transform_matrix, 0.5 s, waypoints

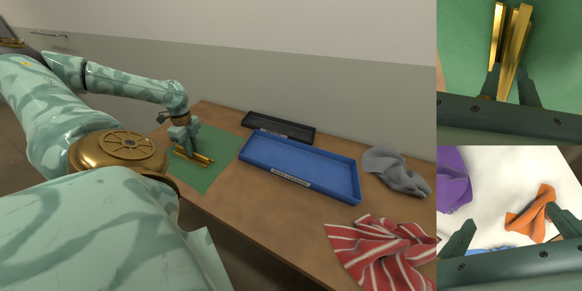R 302 -360 182, 0 1 -100, 0 100 1, 110. L 282 473 29, 9 -16 -98, 85 52 -1, 27. Base. Head 62 42. Camera 182 74 414, 35 66 -67, 88 -47 0
right matrix: -1.000 0.001 -0.002 0.302 0.001 1.000 0.006 -0.360 0.002 0.006 -1.000 0.182; gripper: 0.110
left matrix: -0.515 0.852 0.093 0.282 0.837 0.523 -0.160 0.473 -0.185 -0.005 -0.983 0.029; gripper: 0.027
base: 0.000 0.000 0.000
head: 1.083 0.734

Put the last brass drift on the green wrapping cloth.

right matrix: -1.000 0.000 0.000 0.302 0.000 1.000 0.001 -0.360 0.000 0.001 -1.000 0.182
left matrix: -0.514 0.853 0.093 0.283 0.837 0.522 -0.161 0.473 -0.185 -0.005 -0.983 0.063
head: 1.081 0.734
